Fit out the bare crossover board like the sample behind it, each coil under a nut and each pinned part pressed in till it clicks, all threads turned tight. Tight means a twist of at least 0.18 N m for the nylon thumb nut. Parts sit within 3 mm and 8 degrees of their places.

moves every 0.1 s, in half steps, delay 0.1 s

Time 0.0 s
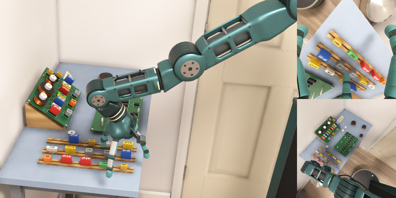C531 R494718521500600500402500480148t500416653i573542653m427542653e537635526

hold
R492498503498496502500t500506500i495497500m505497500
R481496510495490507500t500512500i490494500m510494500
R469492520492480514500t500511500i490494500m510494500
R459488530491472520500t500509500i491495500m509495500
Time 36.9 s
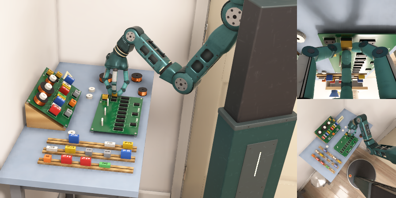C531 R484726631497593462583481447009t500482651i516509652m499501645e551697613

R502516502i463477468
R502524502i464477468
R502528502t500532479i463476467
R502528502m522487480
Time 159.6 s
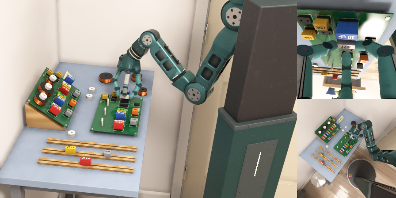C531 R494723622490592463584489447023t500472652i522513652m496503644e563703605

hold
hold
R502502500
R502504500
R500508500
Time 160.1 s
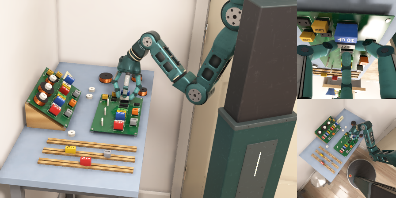C531 R494724622489592463584489447023t500472652i522513652m496503644e564703605

R500512500
R500516500
R502520500t500520492i476486487m503498498
R502528498t500524489i472484484m507496495
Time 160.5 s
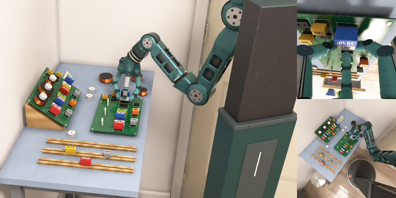C531 R494725622489593464584490447022t500472652i522513651m496503644e565703605

R502534498t500528487i469482481m510494492
R499532496t500530484i466480477m511494491
R500524498t500533482i463478473m510494492
R500514498t500534481i461478471
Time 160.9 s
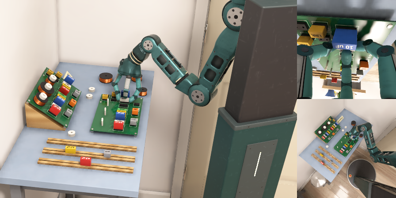C531 R495727622488593464584491447023t500473652i521512650m506496635e566703604

R498504498m503499499
R498498500i462478472m499500502
R498494500
Rt500532483i463479474m497501503
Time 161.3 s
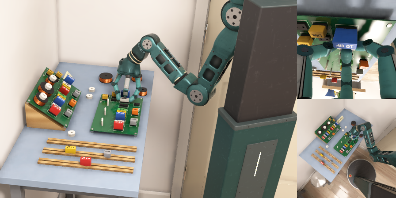C531 R495727622490593464584489447026t500473652i522512651m510494634e565703604

Rt500527487i468482480m494504505
Rt500524489i471483483m492505506
Rt500526488i468482480m496502503
Rt500529485i465480475m502499497
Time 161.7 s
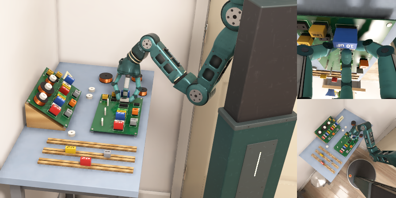C531 R495726622490592463584488447022t500473652i522513651m504498639e565703604

R500494500t500530485i464480475m505497495
hold
Rt500530484i464479474m502499499
Rm500500501
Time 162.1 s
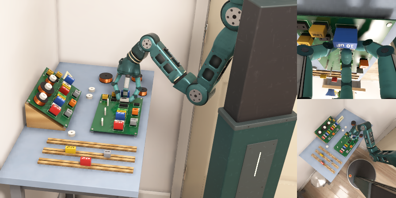C531 R495726622490592463584488447025t500473652i522513651m508496635e565703604

Rt500530485i465480475m499501502
Rt500529485
Rt500523490i472484484
R500496500t500508497i490494496m500500499
R498500500t500499500i500500501m500500499
Rt500499500i501500500m499500500
R500500500t500498500i501500500m498501501
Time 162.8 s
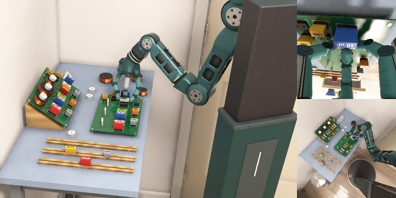C531 R494726622489592463584489447027t500471652i524514652m507496636e565703604

Rt500498500i501500499m497502501
R500502500t500494500i504502499m491505505
R500500500i505503500m478512511
R500496500t500497500i505503500m474515513
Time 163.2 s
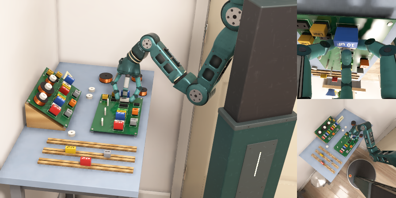C531 R494726622489592463584489447027t500467652i527515652m501499639e565703604

R502482500t500501500i502501500m477513510
R500466498t500503500i498499500m486508506
R497450492t500503500m492505503
R490444479
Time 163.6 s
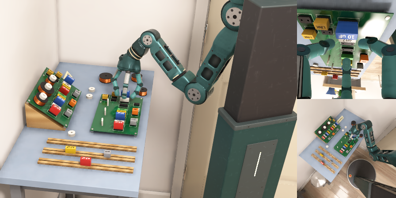C531 R494721622489592464584489447046t500467652i529517652m476514651e563703605

R474464450500500498500
R461490422m498501500
R454504407499500496500
R452506405
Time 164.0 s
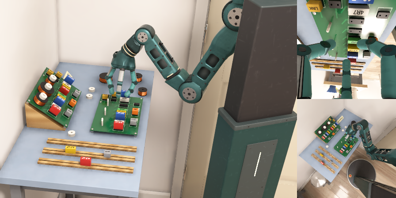C531 R488715609490593464584488447047t500468652i527516652m473516652e557701604

R452506407500500498500
R455506409500500498500
R455506409500500498500
R454504407500500498500
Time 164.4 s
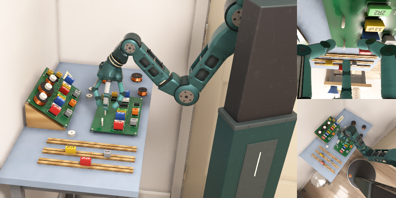C531 R477716589492593464584486447047t500468652i527516652m472516652e551699597

R454504407500500498500
R453506409498500498500
R453506409498500498500
R455504409500500498500
